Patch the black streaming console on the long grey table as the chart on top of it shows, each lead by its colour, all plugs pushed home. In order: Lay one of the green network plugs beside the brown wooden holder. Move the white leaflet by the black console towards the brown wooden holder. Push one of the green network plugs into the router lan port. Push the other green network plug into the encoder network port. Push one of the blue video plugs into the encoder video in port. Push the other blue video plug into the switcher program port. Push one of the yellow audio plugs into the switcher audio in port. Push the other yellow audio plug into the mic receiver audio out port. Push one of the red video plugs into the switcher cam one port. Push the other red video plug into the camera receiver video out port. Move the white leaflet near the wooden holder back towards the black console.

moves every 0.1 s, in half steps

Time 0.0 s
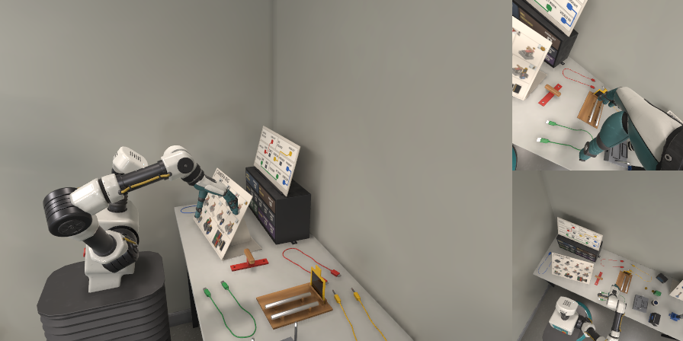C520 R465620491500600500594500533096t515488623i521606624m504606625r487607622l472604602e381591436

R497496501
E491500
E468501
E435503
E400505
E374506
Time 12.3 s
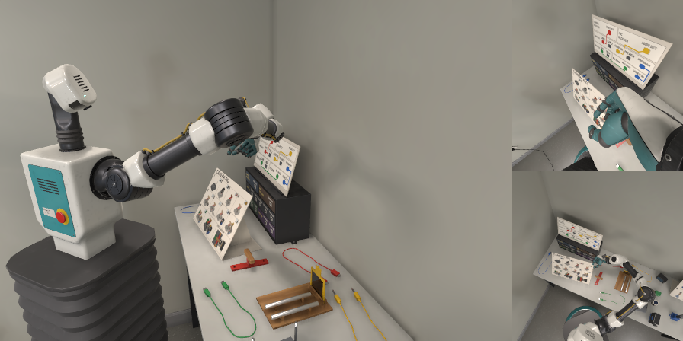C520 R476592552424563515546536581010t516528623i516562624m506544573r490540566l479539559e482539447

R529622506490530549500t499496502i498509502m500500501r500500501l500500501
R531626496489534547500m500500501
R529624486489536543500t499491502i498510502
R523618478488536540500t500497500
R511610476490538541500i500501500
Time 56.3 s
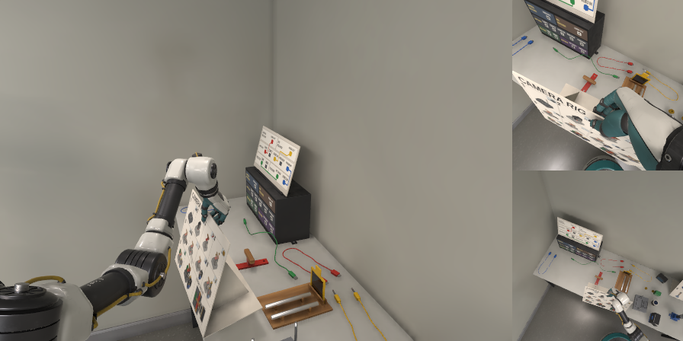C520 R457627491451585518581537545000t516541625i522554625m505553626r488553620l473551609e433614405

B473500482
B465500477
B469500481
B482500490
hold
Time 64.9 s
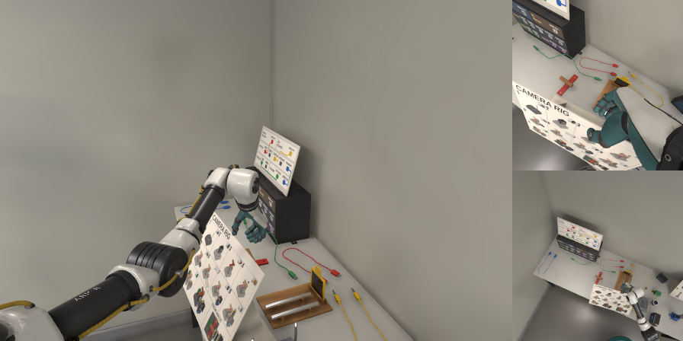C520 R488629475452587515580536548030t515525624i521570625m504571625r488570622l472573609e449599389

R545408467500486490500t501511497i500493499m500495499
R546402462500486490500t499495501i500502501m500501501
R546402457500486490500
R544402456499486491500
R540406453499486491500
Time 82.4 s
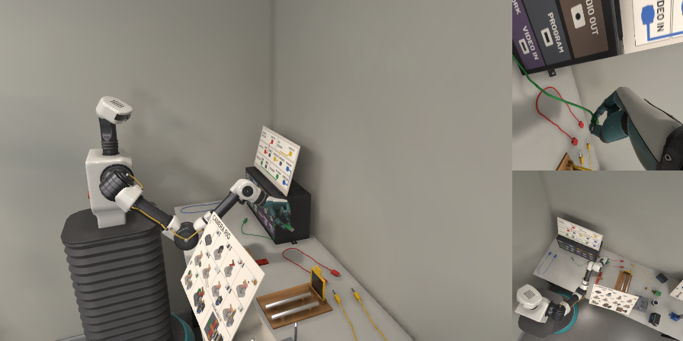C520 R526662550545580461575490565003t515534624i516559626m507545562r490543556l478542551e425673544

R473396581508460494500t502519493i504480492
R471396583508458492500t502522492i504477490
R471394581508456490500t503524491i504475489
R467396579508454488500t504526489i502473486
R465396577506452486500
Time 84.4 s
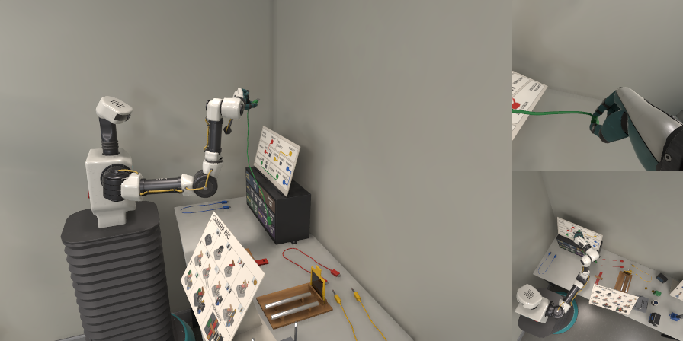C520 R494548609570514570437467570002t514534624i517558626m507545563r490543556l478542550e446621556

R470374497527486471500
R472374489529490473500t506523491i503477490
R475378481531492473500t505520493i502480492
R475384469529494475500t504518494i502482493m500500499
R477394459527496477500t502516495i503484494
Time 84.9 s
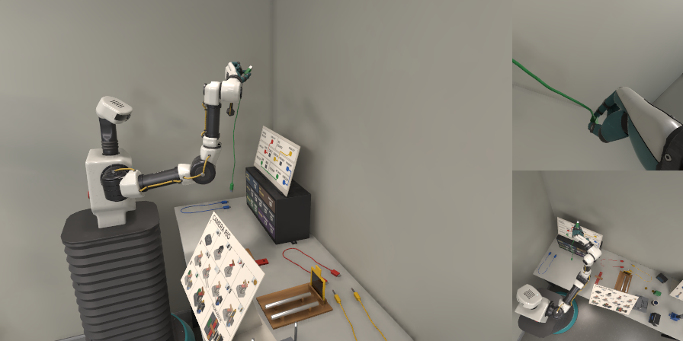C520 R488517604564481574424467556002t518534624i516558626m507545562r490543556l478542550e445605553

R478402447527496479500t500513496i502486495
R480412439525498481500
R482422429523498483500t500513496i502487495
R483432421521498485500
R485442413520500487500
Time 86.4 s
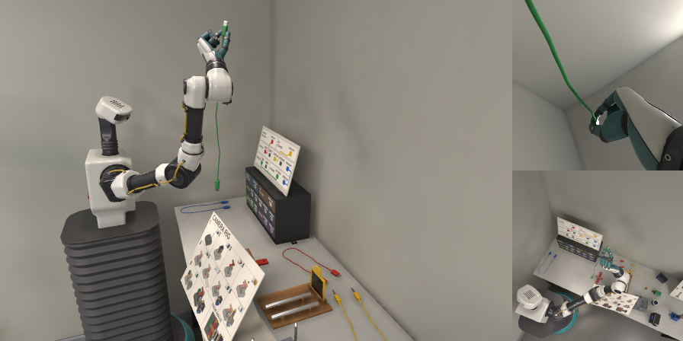C520 R473486530547430554413474542003t515534624i516558626m507545563r490543556l478542550e436591512

R470498431508502490500
R474498441506502492500
R476498449506502494500
R477498459506500494500
R481498469504500494500
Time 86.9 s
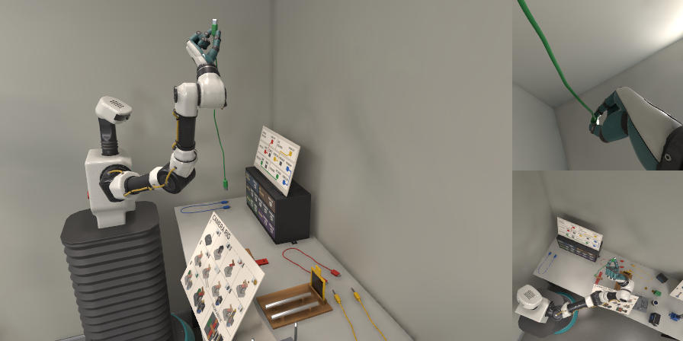C520 R467486516543424549412477541003t515534624i516558626m507545563r490543556l478542550e433592504

R487498484
hold
hold
hold
hold
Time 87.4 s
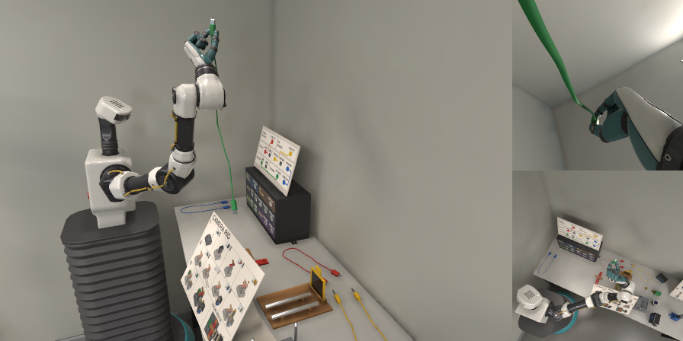C520 R467486514542424549412478542003t515534624i516558626m507545563r490543556l478542550e432592503

hold
R494498504
hold
hold
hold
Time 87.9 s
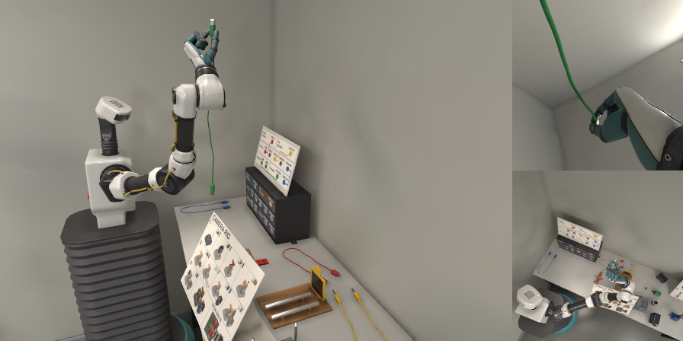C520 R467486515542424549412478541003t515534624i516558626m507545563r490543556l478542550e432592502

hold
hold
hold
R492496498
R488496492502500498500
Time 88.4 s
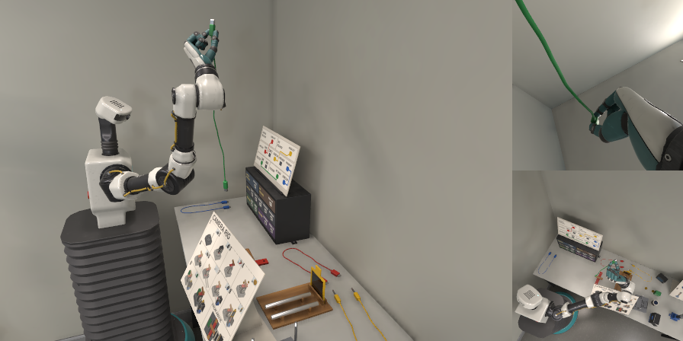C520 R466486514542424549412478541003t515534624i516558626m507545563r490543556l478542550e432592502

hold
hold
hold
hold
hold
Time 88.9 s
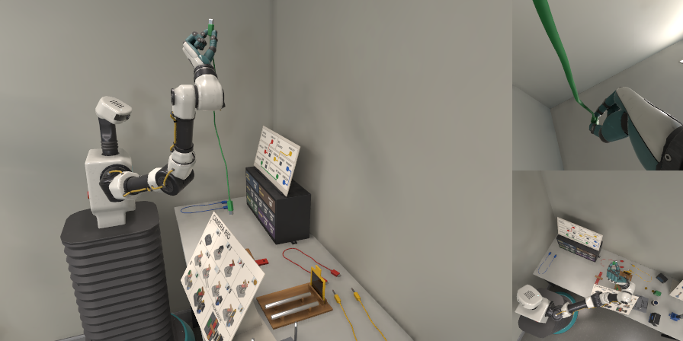C520 R466486513542423548412478541003t515534624i516558626m507545563r490543556l478542550e432592502

hold
hold
B499501501
B491503511
B477505529
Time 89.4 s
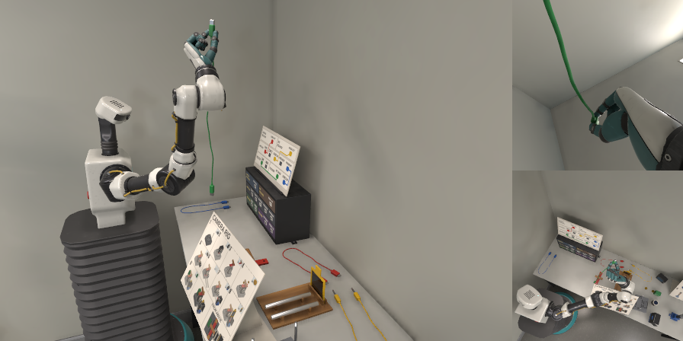C520 R467487516541423549411478539003t515534624i516558626m507545563r490543556l478542550e431592503

R486494503 B462508547
B451510558
B446511564
B448510563
B456509555
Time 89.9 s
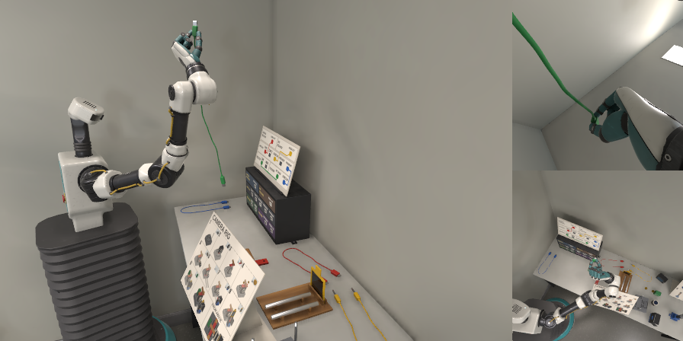C520 R449486537529423556404479520003t515534624i516558626m507545563r490543556l478542550e422593516

B468507539
B485503520
hold
hold
hold
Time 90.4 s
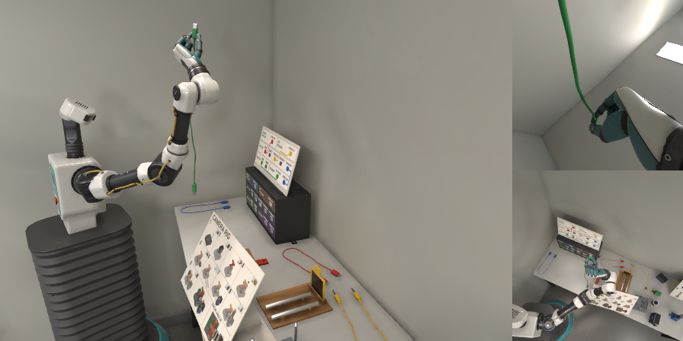C520 R449487542527423558404478515003t515534624i516558626m507545563r490543556l478542550e418592522

hold
hold
hold
hold
hold
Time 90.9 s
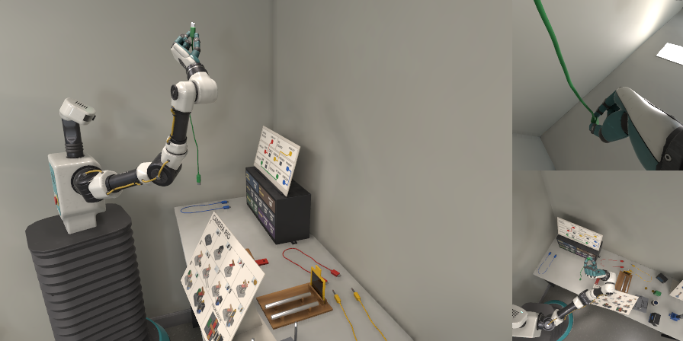C520 R447486542527423558404478515003t515534624i516558626m507545563r490543556l478542550e418592521

hold
hold
hold
Rt499513496
hold
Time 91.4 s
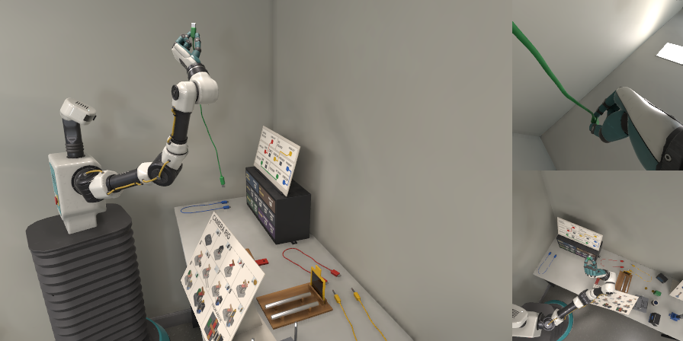C520 R448486542526423558404478515003t514534624i516558626m507545563r490543556l478542550e418592522

hold
hold
Rt502512496
hold
hold
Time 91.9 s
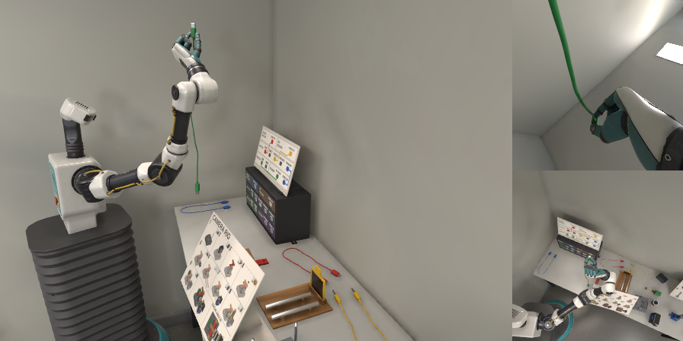C520 R448486542527423558404478515003t513534624i516558626m507545563r490543556l478542550e418592522

hold
hold
Rt503513496
hold
R497500501498500499500
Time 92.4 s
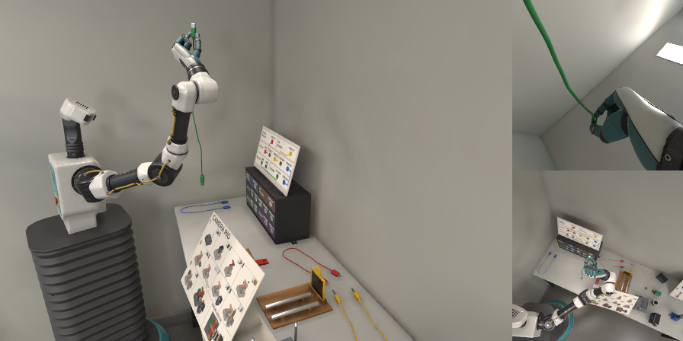C520 R448486542527423558404478515003t513533624i516558626m507545563r490543556l478542550e418592521

R497506503496500499500
R500518506492498499500
R503532509487498500500
R506548515479498501500
R506562521472496501500
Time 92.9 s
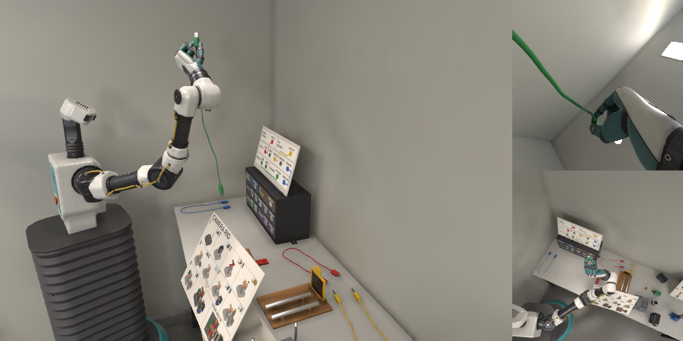C520 R450495544526431567403480516003t513533624i516558626m507545563r490543556l478542550e419595520

R507582523466494501500
R506598525461494502500t503516495i503484494
R505610525455494502500t503519494i503481493
R503618524450494505500t504522492i504479491
R498620520449492507500t504524490i505476489
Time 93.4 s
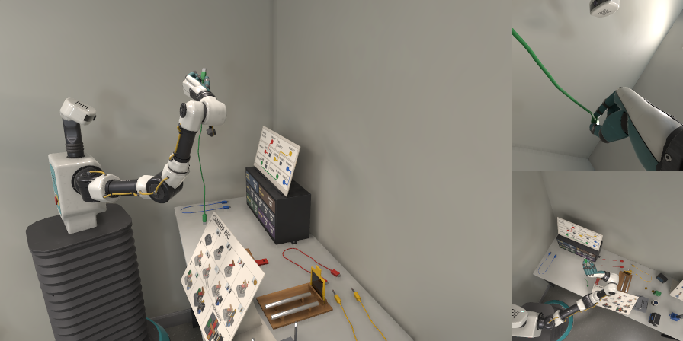C520 R452524551524461589403483518002t514534624i516558626m507545563r490543556l478542550e419605513

R496620518449492507500t504527489i505474487
R494620517449494507500i505473487
R494618519452494505500
R492610518456494505500i505474488
R491598516461494504500
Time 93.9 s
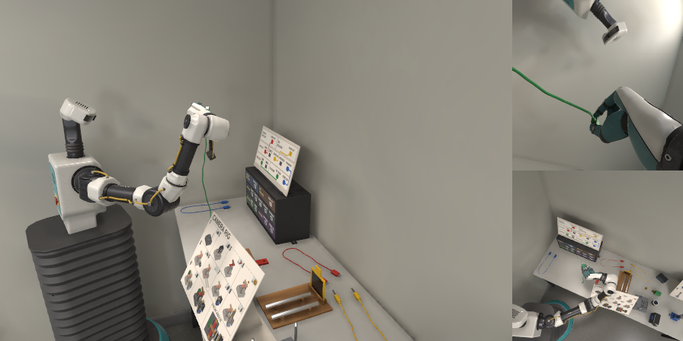C520 R451556556519500598403485519002t514534624i516558625m507545563r490543556l478542550e416615506

R491580516467494504500
R491566516476494503500
R491550514483492501500
R492538512490494499500t504522492i504478491
R494524511494494498500t504520493i504481492m499500499
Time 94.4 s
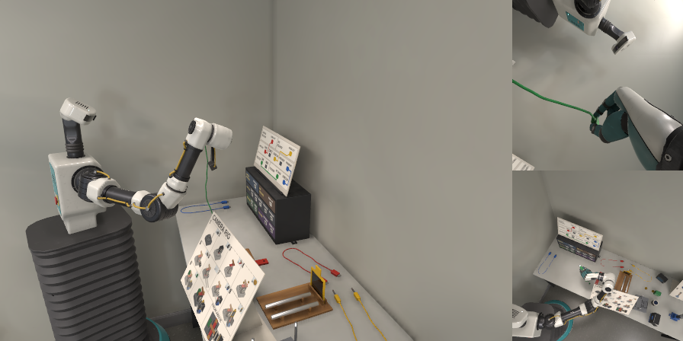C520 R450572559514516598402487517002t514534624i517558626m507545563r490543556l478542550e415620503

R494514506499494497500t503513496i502487495
R492506504501494496500i500487495
R492506504501496496500
R494506504501496496500t503513496
R495506503501496498500
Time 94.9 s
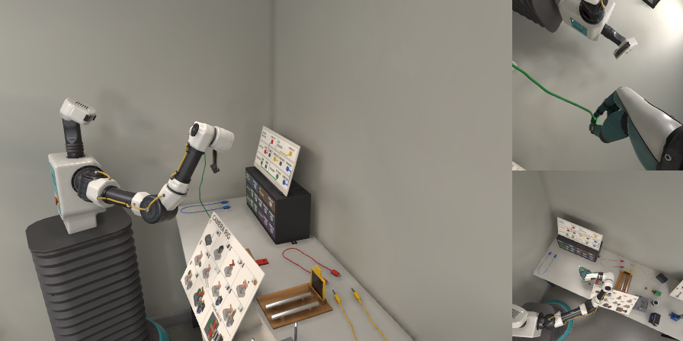C520 R449575560510515598401490512003t515534624i516558626m506545562r490543556l478542550e415621503

R495506503501494498500
R492506504503494497500
R492506504503494497500
R493506502501496496500
R493504502501496496500
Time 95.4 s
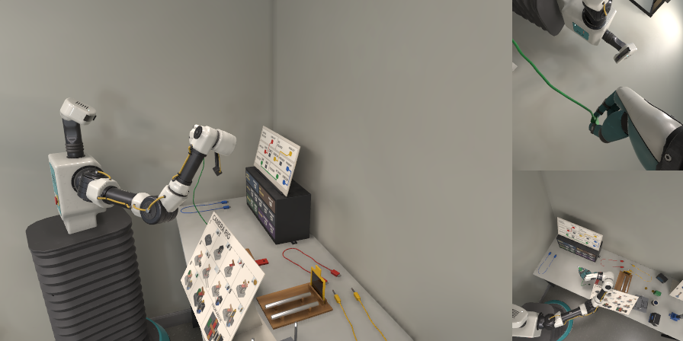C520 R448577561506513599401492507003t515534624i516558626m506545562r490543556l478542550e415622503

R492506504503496497500
R494508506503496497500
R494510511501496498500
R497514522499494497500
R498522537497494497500
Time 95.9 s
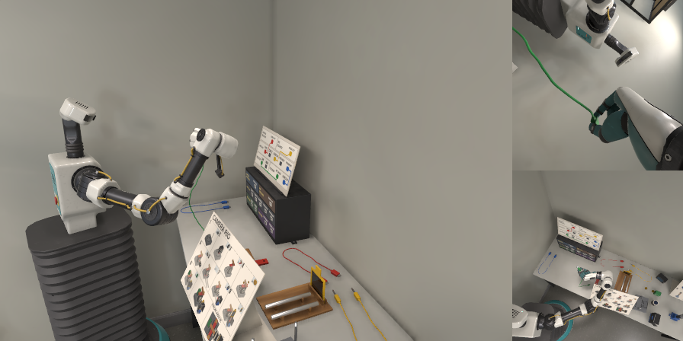C520 R448581564502512599400494503003t515534624i516558626m506545562r490543556l478542550e415624504

R497530554497496497500
R497538566495498496500t500513496m500500501
R495548580493496496500
R493558592492496493500
R486568601490496491500t501513496
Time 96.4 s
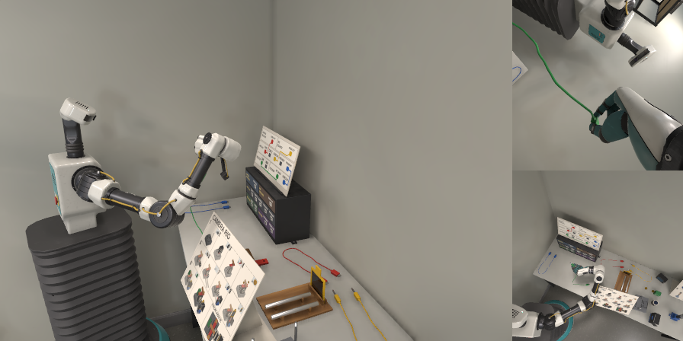C520 R447594583500518598400499500003t515534624i516558626m506545563r490543556l478542550e418632513

R479572603489496490500t502516495i503483494
R473578603489496488500t502519493i503481492
R470580599489498488500t502521492i504478491
R471580594490500491500t503524491i505476489
R474582592491504495500t503526489i505473487
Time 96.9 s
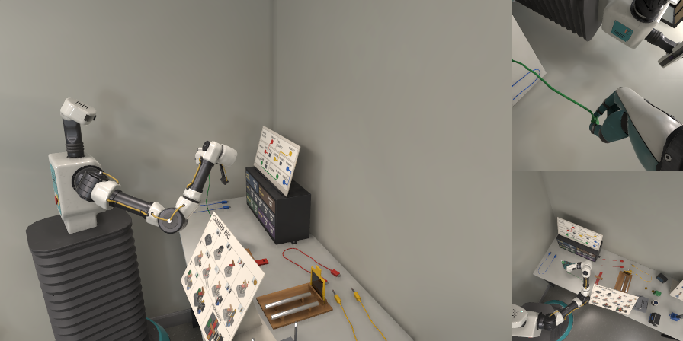C520 R441615609499527596400507497002t515534624i516558626m506545563r490543556l478542550e418646529

R478584594492508499500t503527489
R482584593492514506500
R492580590492522510500t503526489
R503580587492528516500
R518578581491534520500
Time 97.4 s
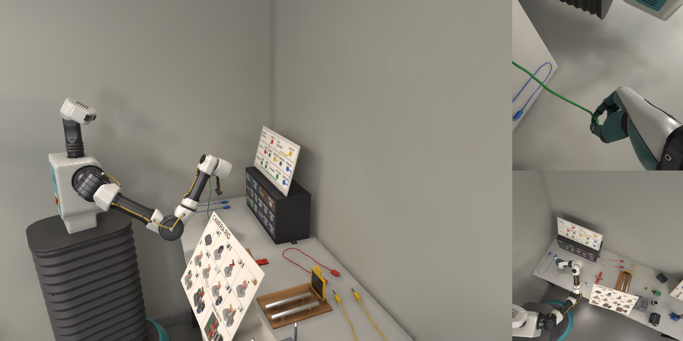C520 R440637632513534593401499514002t514535624i517558626m506545563r490543556l478542550e410664546

R530576575491538522500
R538574569488542523500
R543574562488544523500
R547572555486546523500
R551572548485546520500t505526489
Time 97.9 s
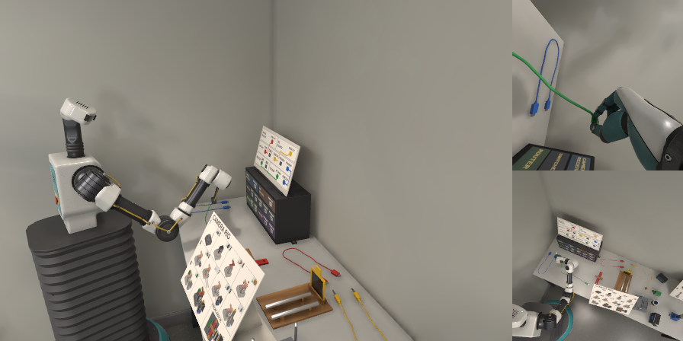C520 R452658648536548580415483549002t513535624i517558626m506545563r490543556l478542550e400674561

R552572540481546519500
R550570533480544517500
R546562528480544515500
R543554523480542510500
R529536514485530506500t506526489
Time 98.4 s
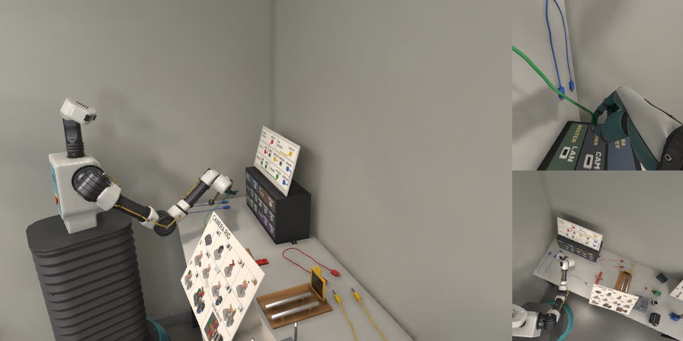C520 R465675655554565554441484579002t514535624i517558626m506545563r490543556l478542550e392675575

R513512506493516502500
R503498499t506525490i504474488
Rt504517494i502481492m500500499
Rt503512496i501487495
hold
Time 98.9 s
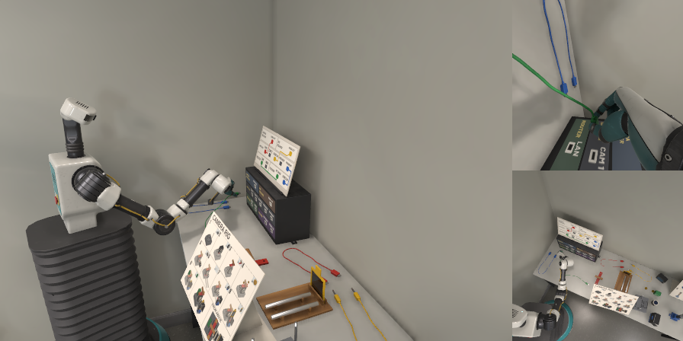C520 R466676655555566550444485581003t516534624i516558626m506545562r490543556l478542550e391674577

hold
R500496500
hold
R500496500
hold
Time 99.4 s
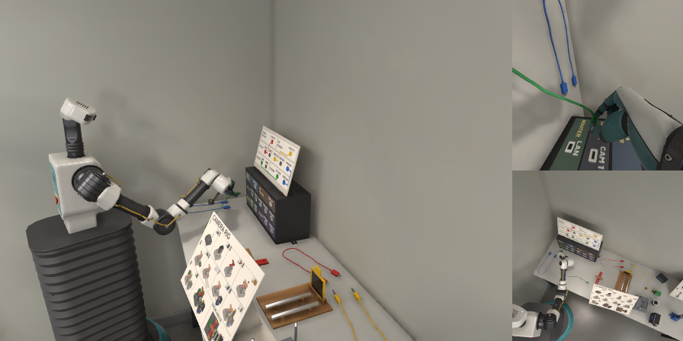C520 R467676655555566550444485581003t516534624i516558626m506545562r490543556l478542550e391674577

hold
hold
Rt500512496m500500501
R502500501497504501500
R513514504489516503500
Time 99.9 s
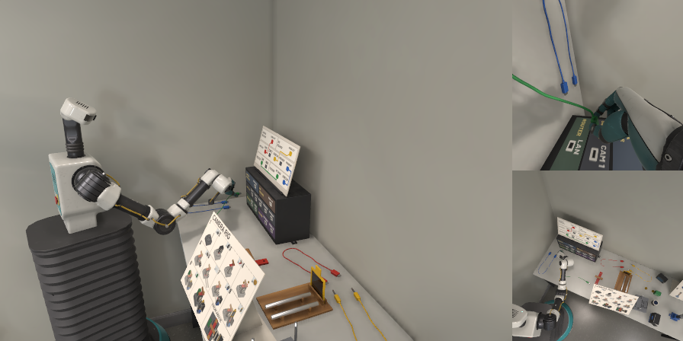C520 R468677655556567548446486583003t515533624i516558625m506545563r490543556l478542550e391674577

R522524509482528503500
R522524509482530503500t501513496
R521514507485526499500t501516495i503484494
R518508504486522498500t501519494i503481493
R512504502488516498500t502522492i504478491
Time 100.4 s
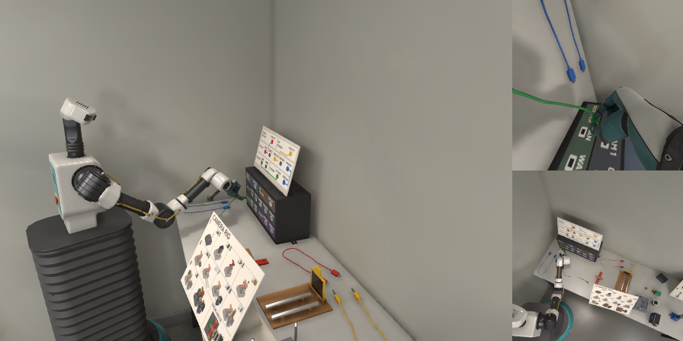C520 R474683656563573525466498594002t515534624i516558626m506545563r490543556l478542550e389671585

R506500502492510498500t503524491i505476489
R501498503496506499500t502519493i504480491
R497498501498504499500t501512496i502487495m500501499
hold
hold
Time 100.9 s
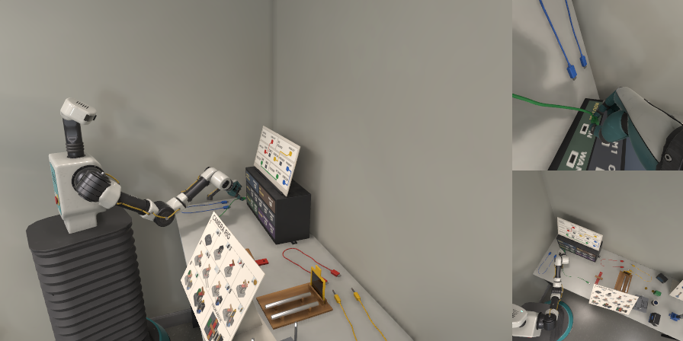C520 R475683656565573520470500595004t514533624i516558625m506546562r490543556l478542550e388670587

Ri502487496
hold
hold
hold
hold
R496504499503502499500
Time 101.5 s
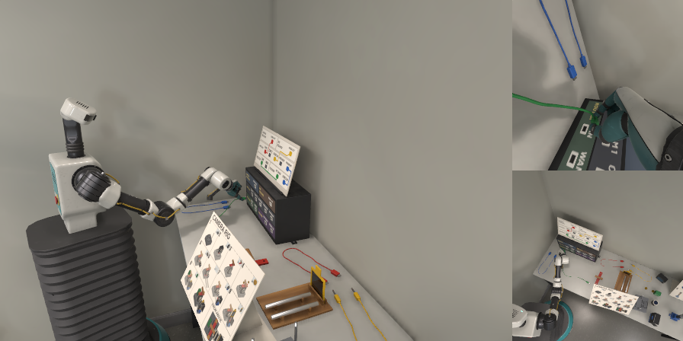C520 R475683656565573520470500595004t514533624i516558626m506546562r490543556l478542550e388670587

R496514499503502497500
R497524497506504496500
R499528497508504494500
R499534496508504494500
R503530497508504494500
